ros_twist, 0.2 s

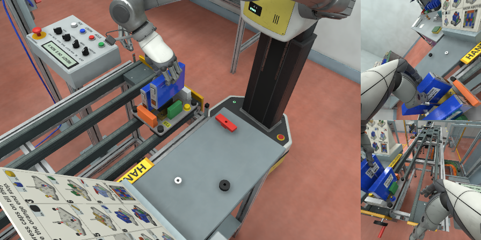R 564 -229 172, -25 46 -85, 96 -1 -29, 104, tips 9 -10 133, 25 112 135, 7 113 135, -11 113 131. L 659 33 201, -22 -2 -98, 8 -100 0, 20, tips 15 -30 134, 21 -67 135, 6 -66 135, -12 -65 131. Base. Camera 1049 573 815, -41 -48 -78, -77 64 0

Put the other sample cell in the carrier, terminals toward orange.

right_twist: {linear: {x: 0.000, y: 0.002, z: 0.000}, angular: {x: 0.00, y: 0.00, z: 0.00}}
right_gripper: {position: 0.104}
right_thumb: {thumb_x: 0.000, thumb_y: 0.000, thumb_z: 0.000}
right_index: {index_x: 0.000, index_y: 0.000, index_z: 0.000}
right_middle: {middle_x: 0.000, middle_y: 0.000, middle_z: 0.000}
right_ring: {ring_x: 0.000, ring_y: 0.000, ring_z: 0.000}
left_twist: {linear: {x: -0.001, y: -0.006, z: -0.037}, angular: {x: 0.03, y: 0.01, z: 0.12}}
left_gripper: {position: 0.005}
left_thumb: {thumb_x: 0.000, thumb_y: 0.000, thumb_z: 0.000}
left_index: {index_x: 0.000, index_y: 0.000, index_z: 0.000}
left_middle: {middle_x: 0.004, middle_y: 0.001, middle_z: -0.005}
left_ring: {ring_x: 0.000, ring_y: 0.000, ring_z: 0.000}
cmd_vel: {linear: {x: 0.000, y: 0.000}, angular: {z: 0.00}}
